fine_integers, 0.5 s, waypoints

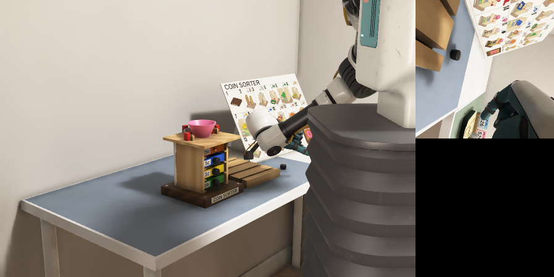R 24 -677 92, -85 -6 -52, 4 -100 5, 17, tips 15 24 125, 15 70 125, 7 44 74, -10 41 66, -21 39 59. Base. Camera 349 850 516, -1 -97 -24, -100 2 -1
2409,-67727,9217,26891,90,-14979,1748,1529,2416,12463,1544,6976,12537,669,4352,7423,-1000,4064,6613,-2123,3949,5897,0,0,0

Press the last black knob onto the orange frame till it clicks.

4312,-72044,7352,29118,-5409,-8087,1749,1543,2411,12461,1538,6987,12535,667,4351,7432,-1005,4084,6548,-2092,3953,5906,-6,12,0
